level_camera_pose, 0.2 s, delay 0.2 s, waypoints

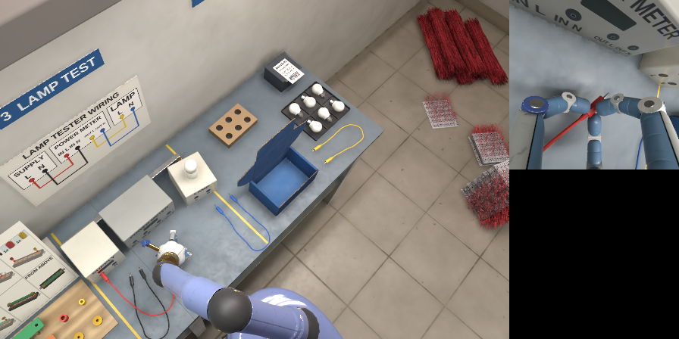R -181 1393 382, -3 82 57, 85 -28 45, 10, tips 0 -14 132, 10 6 130, -12 8 132. Base. Camera 1437, 6 90 44, 100 -7 0
R455848346497582557585472545010t500500500i500500500m500500500 B500500500

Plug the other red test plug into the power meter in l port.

R451846343496582558584472546006t500503498i499499500m502497498
